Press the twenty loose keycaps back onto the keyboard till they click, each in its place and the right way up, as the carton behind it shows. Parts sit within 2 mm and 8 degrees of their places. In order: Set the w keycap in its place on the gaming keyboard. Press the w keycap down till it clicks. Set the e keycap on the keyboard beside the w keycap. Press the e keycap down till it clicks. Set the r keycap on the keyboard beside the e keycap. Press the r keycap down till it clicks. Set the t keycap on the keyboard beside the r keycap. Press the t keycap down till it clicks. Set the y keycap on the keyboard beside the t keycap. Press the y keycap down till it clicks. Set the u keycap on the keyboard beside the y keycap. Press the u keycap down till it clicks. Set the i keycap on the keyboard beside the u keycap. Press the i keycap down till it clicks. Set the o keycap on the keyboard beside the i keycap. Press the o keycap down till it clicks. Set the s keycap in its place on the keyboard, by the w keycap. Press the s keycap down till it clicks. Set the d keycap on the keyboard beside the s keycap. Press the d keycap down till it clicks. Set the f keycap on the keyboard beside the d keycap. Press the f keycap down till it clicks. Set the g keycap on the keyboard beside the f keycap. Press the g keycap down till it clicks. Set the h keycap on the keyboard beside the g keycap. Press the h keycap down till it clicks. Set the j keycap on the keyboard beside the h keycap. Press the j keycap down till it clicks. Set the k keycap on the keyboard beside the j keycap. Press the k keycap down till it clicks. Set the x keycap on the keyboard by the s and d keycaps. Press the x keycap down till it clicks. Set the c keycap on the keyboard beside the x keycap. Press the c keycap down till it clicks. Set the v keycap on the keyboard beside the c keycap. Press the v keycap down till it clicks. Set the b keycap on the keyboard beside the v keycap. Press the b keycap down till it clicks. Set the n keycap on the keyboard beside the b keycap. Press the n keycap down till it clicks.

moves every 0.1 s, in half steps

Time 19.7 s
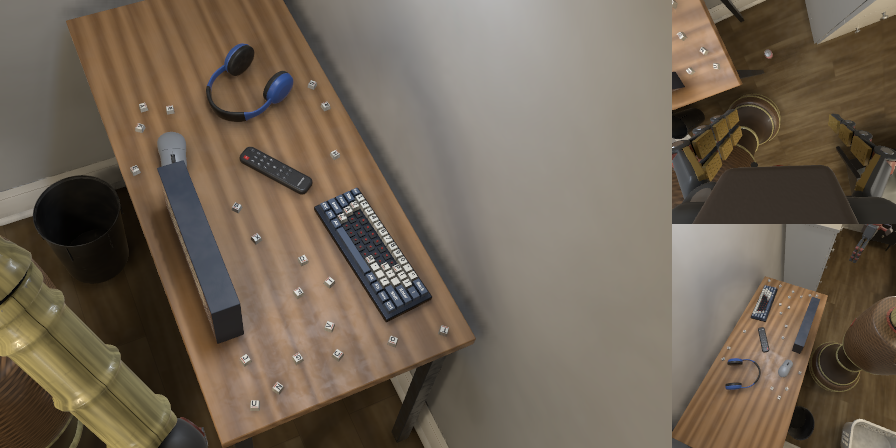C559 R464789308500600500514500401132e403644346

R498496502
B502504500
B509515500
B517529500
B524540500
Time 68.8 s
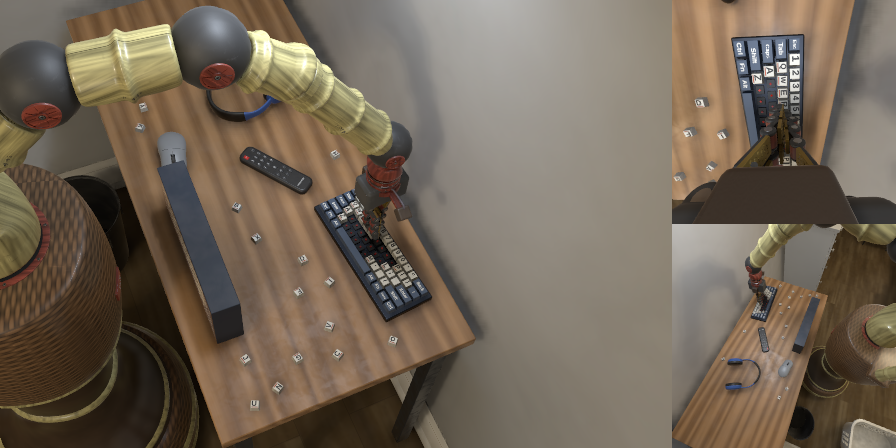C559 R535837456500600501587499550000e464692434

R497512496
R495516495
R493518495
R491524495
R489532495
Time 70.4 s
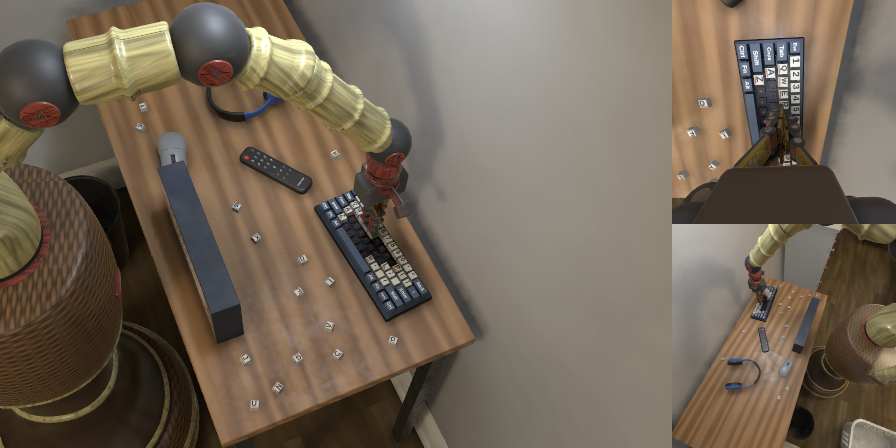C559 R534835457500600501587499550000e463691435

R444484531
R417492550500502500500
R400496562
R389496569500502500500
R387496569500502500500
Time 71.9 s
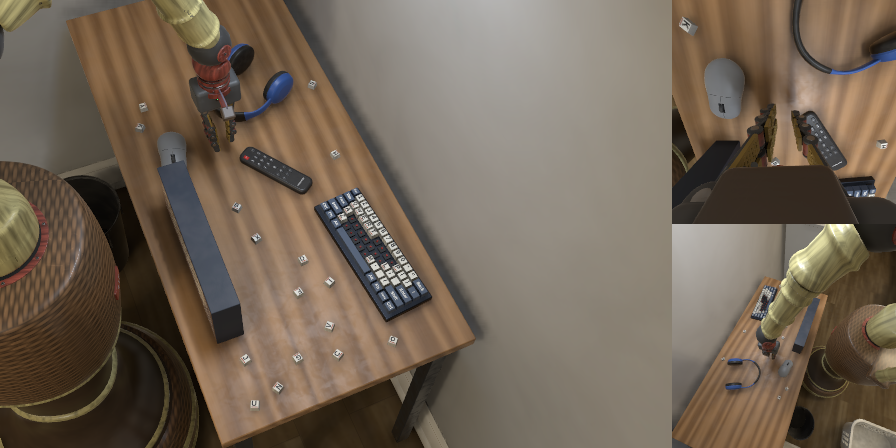C559 R450834509501600500590499544024e421672469

R387498569502502502500
R387498571502504502500
R389496571
R388496571
R391498569502502502500
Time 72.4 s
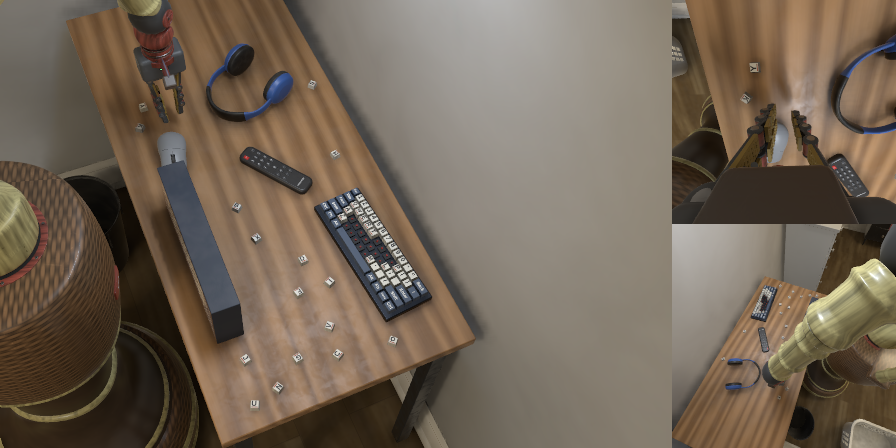C559 R421834527501600500591499542024e403672481

R395502566
R417516552502502502500
R441530537
R470530518502502502500
R489520507
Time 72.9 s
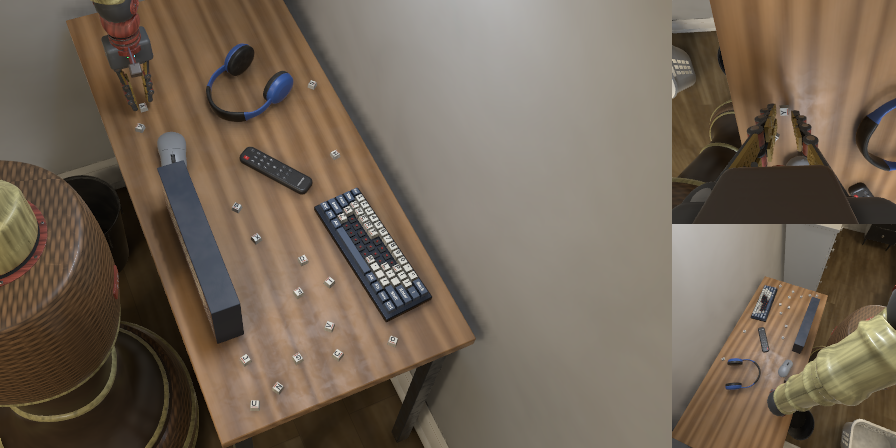C559 R404840538501600500591499541024e392677489

R500508500
R500500498
hold
hold
R498506500
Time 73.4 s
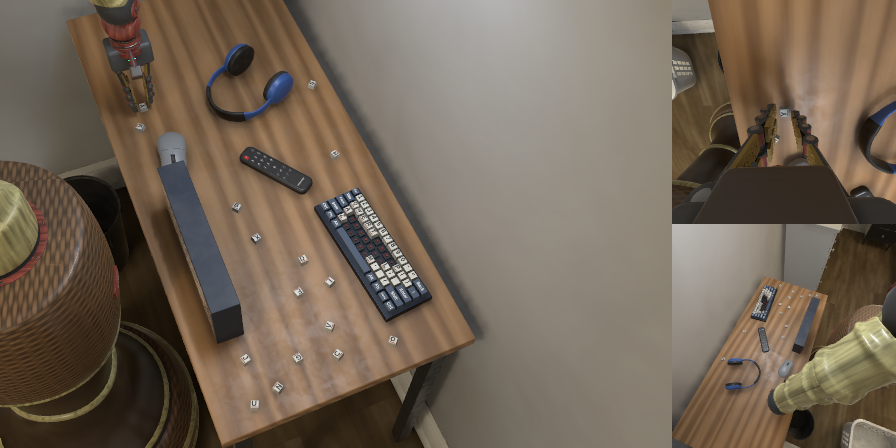C559 R404841538500600501591500541024e392679490

R500514500
R498514498
R498510498500500500490
hold
hold
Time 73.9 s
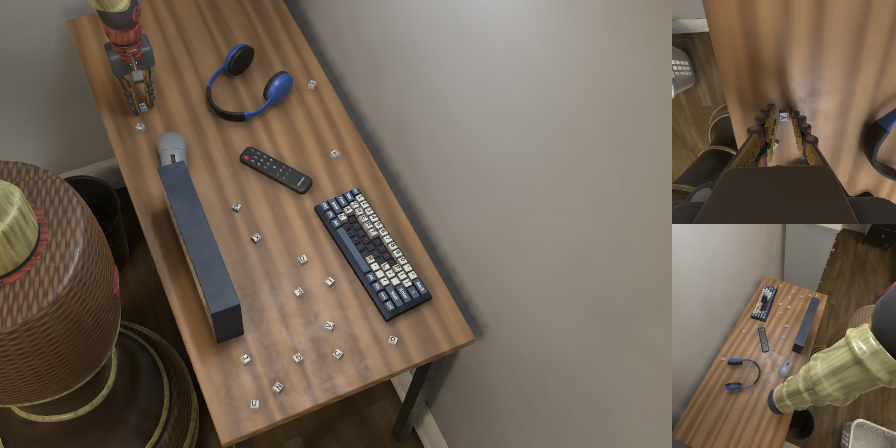C559 R404844538500600500591500541024e393681492

hold
hold
hold
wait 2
R500496498
R500488496500502498500
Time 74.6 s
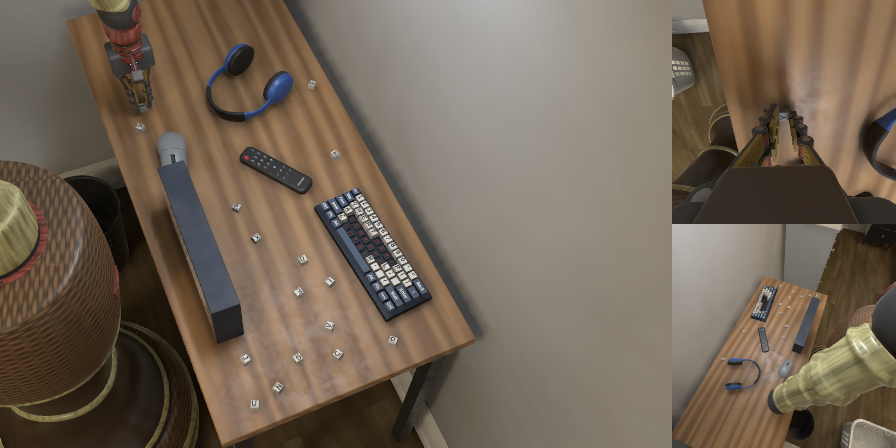C559 R404844538500600500591500541015e393681491

R507478495500506498500
R522458483500516500500
R546444467500530500500
R573446450500548500500
R591462435500560500500
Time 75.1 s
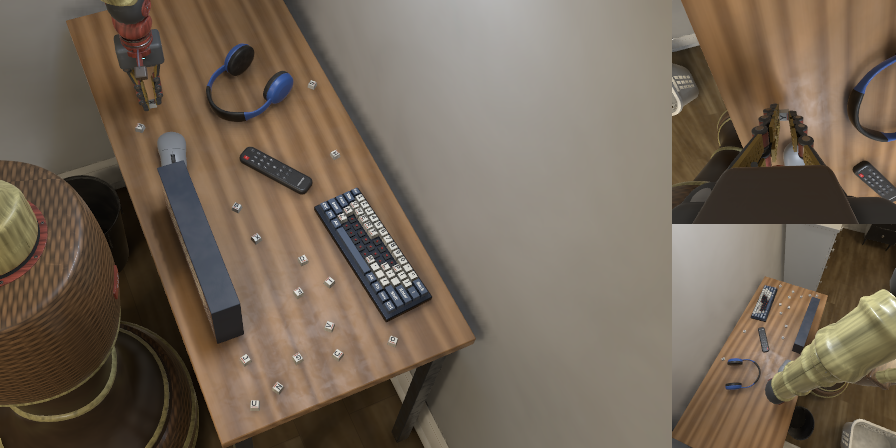C559 R414834532501600501598499520015e397673484

R601480430500568500500
R603490430500570500500
R603496430498570500500
R604498428498570498500
R606498428498570498500
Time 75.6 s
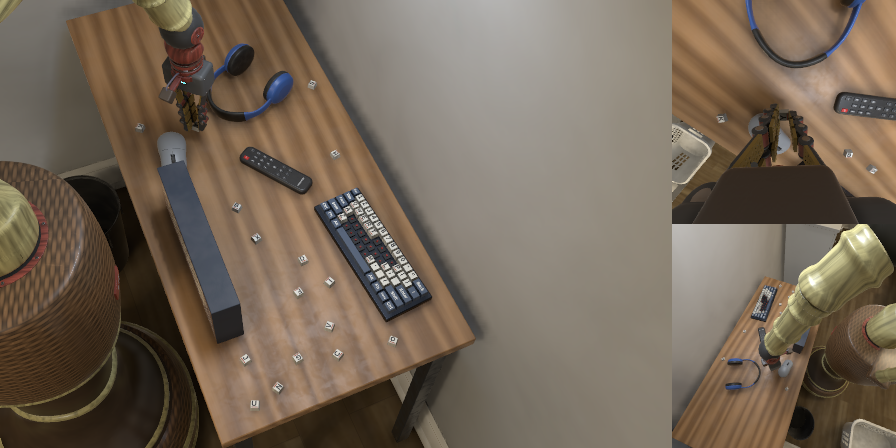C559 R442832514500600501591500458015e414670472

R606498428498570498500
R605498430498570498500
R606498428498570498500
R606498428498570498500
R606496428500572498500
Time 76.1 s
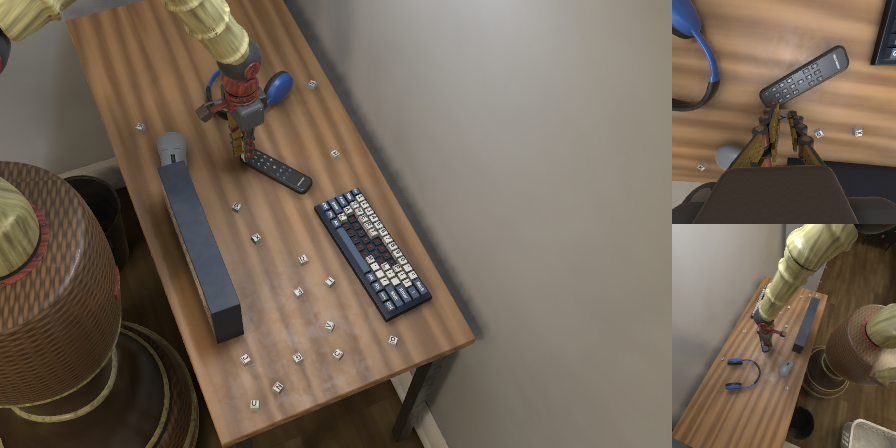C559 R470832496500600500548500412015e431672460

R604498428500572498500
R605496430498570498500
R605498430498570498500
R607498431498570498500
R606498428498570498500
